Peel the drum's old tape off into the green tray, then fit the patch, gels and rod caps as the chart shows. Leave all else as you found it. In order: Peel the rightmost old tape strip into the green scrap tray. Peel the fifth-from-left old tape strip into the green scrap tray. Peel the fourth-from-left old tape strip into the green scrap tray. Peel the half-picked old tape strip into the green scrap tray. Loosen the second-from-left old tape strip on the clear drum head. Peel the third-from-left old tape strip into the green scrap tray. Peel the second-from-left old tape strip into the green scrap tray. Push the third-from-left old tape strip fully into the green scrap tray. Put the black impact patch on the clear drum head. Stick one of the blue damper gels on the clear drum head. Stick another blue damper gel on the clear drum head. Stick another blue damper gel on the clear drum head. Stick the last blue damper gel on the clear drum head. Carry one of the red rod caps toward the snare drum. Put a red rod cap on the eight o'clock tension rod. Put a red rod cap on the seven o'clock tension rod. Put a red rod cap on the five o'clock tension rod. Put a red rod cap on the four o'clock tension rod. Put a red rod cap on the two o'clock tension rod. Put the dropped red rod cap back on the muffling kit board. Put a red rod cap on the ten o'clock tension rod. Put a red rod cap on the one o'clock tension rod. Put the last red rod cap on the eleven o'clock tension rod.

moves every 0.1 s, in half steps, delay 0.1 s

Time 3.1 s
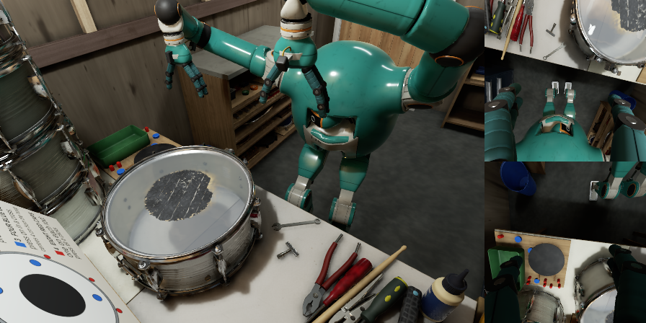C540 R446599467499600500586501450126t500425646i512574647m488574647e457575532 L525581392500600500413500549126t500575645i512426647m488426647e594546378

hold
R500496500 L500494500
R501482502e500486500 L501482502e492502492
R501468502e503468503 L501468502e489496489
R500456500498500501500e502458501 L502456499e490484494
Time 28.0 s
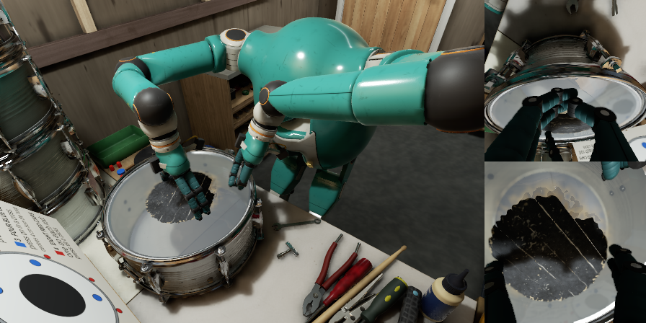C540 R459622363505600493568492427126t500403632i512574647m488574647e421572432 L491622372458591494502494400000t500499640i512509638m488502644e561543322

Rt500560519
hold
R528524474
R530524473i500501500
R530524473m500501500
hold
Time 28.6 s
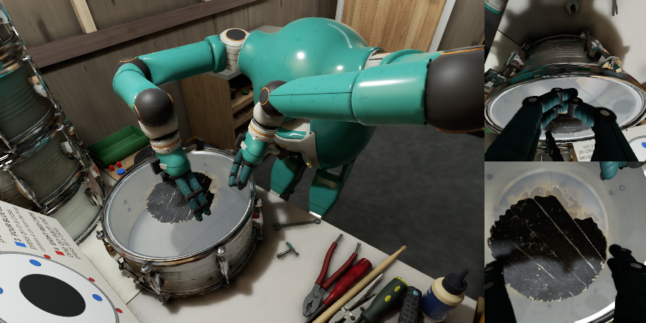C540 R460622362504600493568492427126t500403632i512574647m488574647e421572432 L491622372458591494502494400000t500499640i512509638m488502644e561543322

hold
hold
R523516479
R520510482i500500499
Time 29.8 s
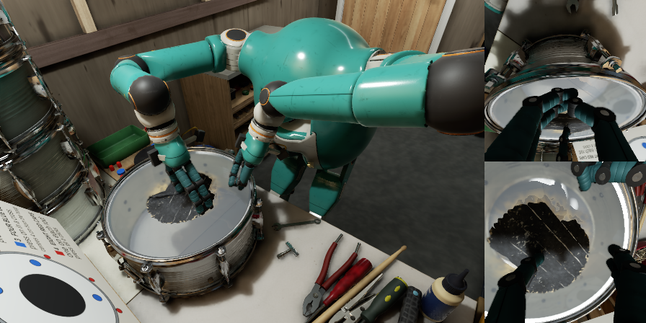C540 R462615360510599488567484427101t500453651i512571647m488571647e421570432 L491622372458591494502495400000t500498640i512510638m488502644e561543322

R474496497502530501500t500480495i500490499m500490499
R470498498505534503500i500490499m500490499
R468498498507534502500i500489500m500489500
R468498498507534502500t500498499i500488500m500488500
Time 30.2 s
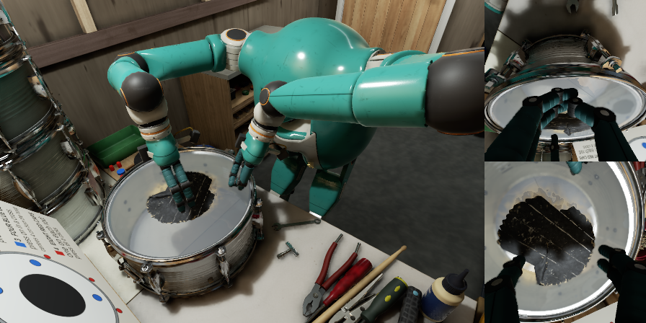C540 R457614360506599489548487413111t500428646i512556647m488556646e420569434 L491622372458591494502495400000t500498640i512510638m488502644e561543322

R468500498507536502500i500488500m500487500
R468500498507536502500t500504500i500499500m500499500
R466500499507534502500t500515502i500495500m500495500e499486504
R466500499507534502500t500507500
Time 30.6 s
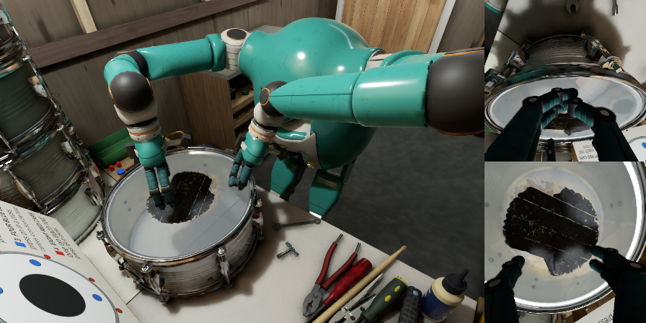C540 R450613361502600492523492403100t500430646i512547647m488546647e420567434 L491622372458591494502495400000t500498640i512510638m488502644e561543322

R468498498506536500500t500511499m500495500
R468500498506536500500t500514499i500496500
R468500498506532500500t500516499
R470500498506530500500t500514500
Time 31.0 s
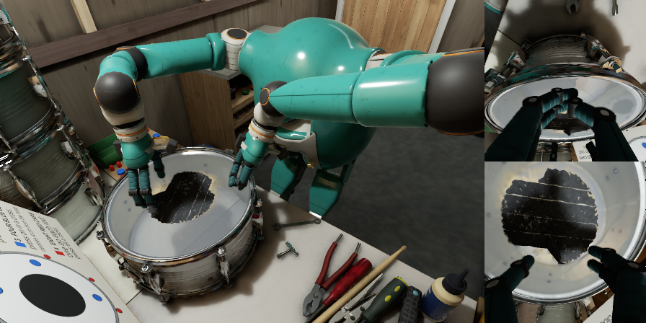C540 R443612361500600497497497400079t500446646i512542647m488542647e420565434 L491622372458591494502495400000t500498640i512510638m488502644e561543322

R479500498506524498500t500506500i500494500m500494500
R484500496504516499500t500516499i500485498m500484498
R491502496502508499500t500502500i500501500m500501500
Rm500505500
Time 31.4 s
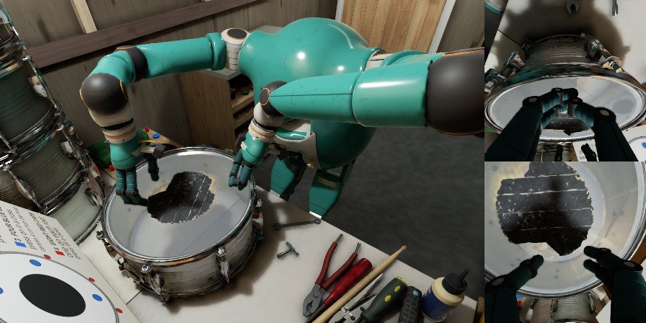C540 R439612361500600500481500402055t500461645i512533646m488533646e421565433 L491622372458591494502495400000t500498640i512510638m488502644e561543322

R498502499t500495500
Rt500498500
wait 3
R497504497
R496506495
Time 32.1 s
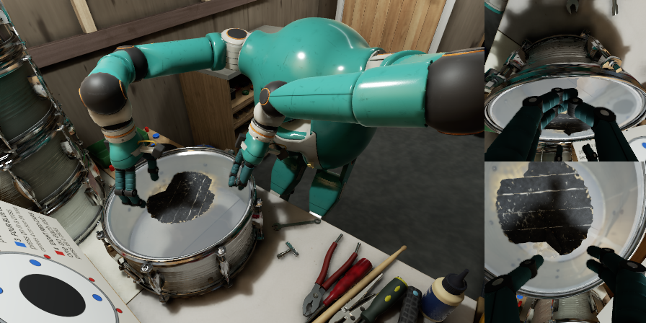C540 R439612361500600500480500402066t500458646i512541647m488541646e421565433 L491622372458591494502495400000t500498640i512510638m488502644e561543322

R496506495
hold
hold
R501502498498492501500
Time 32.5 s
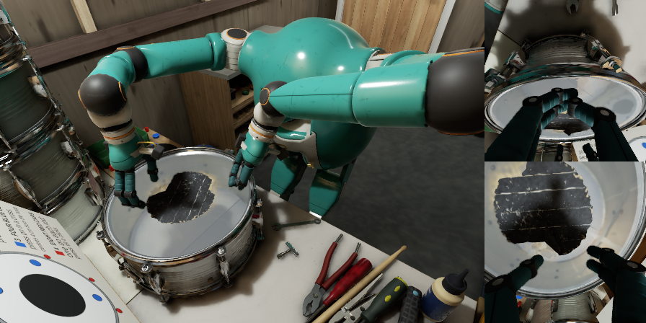C540 R438612361500600500480500402066t500458646i512541647m488541646e421565433 L491622372458591494502495400000t500498640i512510638m488502644e561543322

R506504498498480501500
R511504501496466501500
R517504502494454500500
R521504500494446500500
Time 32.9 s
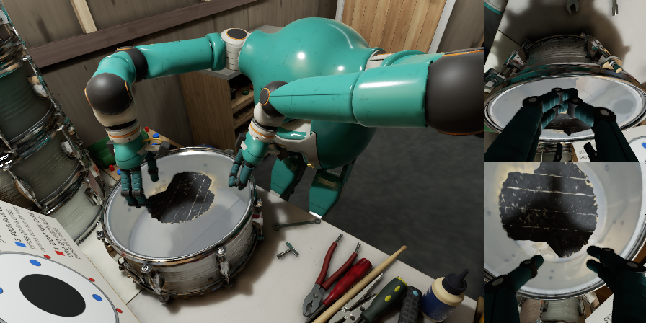C540 R441612361499600497500497400066t500458646i512541647m488541646e420565434 L491622372458591494502495400000t500498640i512510638m488502644e561543322

R525506501493440498500e496502507
R525506501493436498500
R525506501493436498500
R523506502495436495500
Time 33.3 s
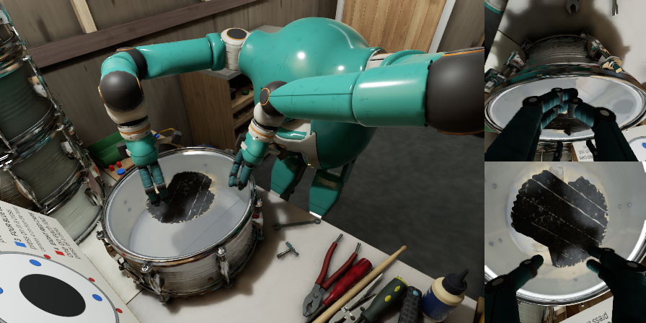C540 R447613362503600493544492411066t500458646i512541647m488541646e419566436 L491622372458591494502495400000t500498640i512510638m488502644e561543322

R523504502494436493500
R525504499494436493500
R523506500496438495500
R521506500496444495500e502506493
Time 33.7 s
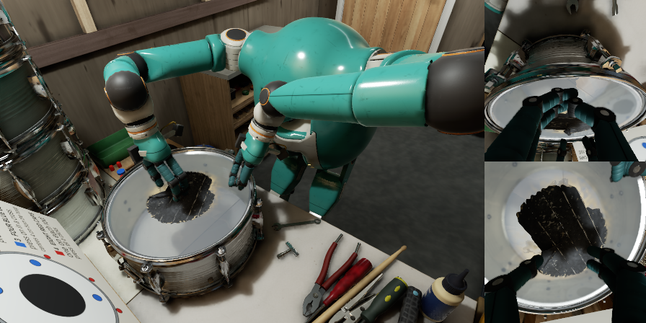C540 R453613363511599492581487442066t500458646i512541647m488541646e419569436 L491622372458591494502495400000t500498640i512510638m488502644e561543322

R516506498496454495500e502504493
R510508499499468496500e503506495
R506512498499480498500e501508498
R504520499499490498500e500510500
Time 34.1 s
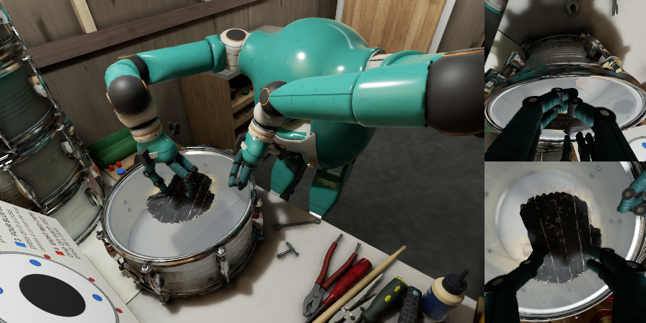C540 R456615363516599494594483471066t500458646i512541647m488541646e419571435 L491622372458591494502495400000t500498640i512510638m488502644e561543322

R500528500
R498528499
R498528501
R500524500
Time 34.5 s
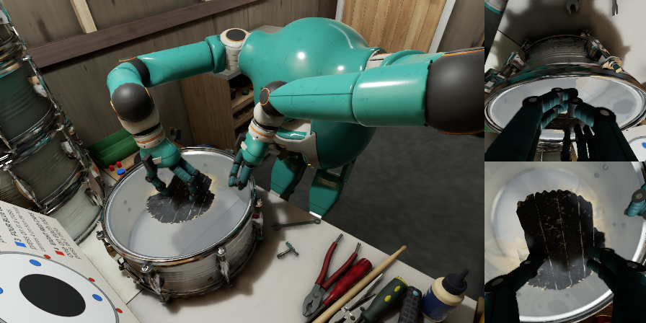C540 R457618363516599494595483473065t500458645i512541647m488541646e419573435 L491622372458591494502495400000t500498640i512510638m488502644e561543322

hold
hold
hold
R499524498
hold
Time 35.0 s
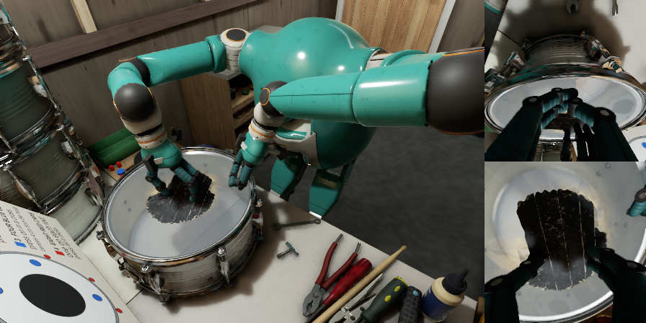C540 R457619363514599494595485473065t500459645i512541647m488541646e419573435 L491622372458591494502495400000t500498640i512510638m488502644e561543322

R499526498t500499502
Rt500498502
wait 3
R497518497
R494508493t500497502
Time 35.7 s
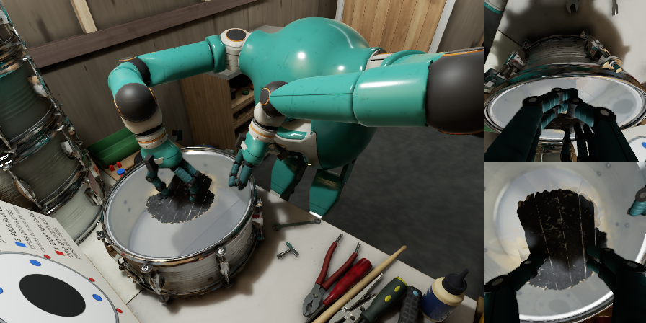C540 R457618363513599495595486472065t500459645i512541647m488541646e419573435 L491622372458591494502495400000t500498640i512510638m488502644e561543322

R493504491500504494500
R491500488500510494500
R487496483499518496500
R485492481499526496500t500497500
